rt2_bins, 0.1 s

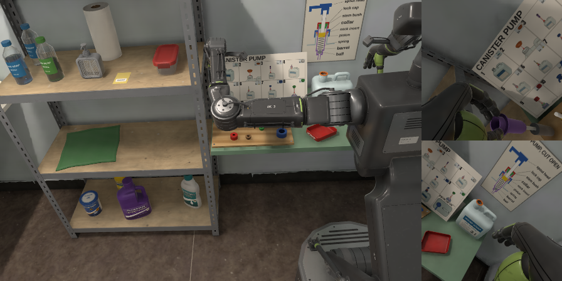R 281 3 1078, 0 0 -100, 100 0 0, 96, tips 15 -12 123, 21 106 124, 4 106 125, -13 107 122, -28 104 102. L 474 560 1005, 4 21 -98, -99 15 -1, 18, tips 15 -30 124, 24 -62 125, 6 -63 125, -9 -41 58, -21 -41 52. Base. Camera -790 558 1742, 76 3 -65, -3 -100 -9

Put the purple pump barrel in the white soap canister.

0 128 128 128 128 128 128 0 128 128 128 128 128 128 128 128 128 128 128 128 128 128 128 128 127 141 128 128 128 249 128 130 128 128 128 128 128 127 128 127 127 128 128 128 128 128 128 128
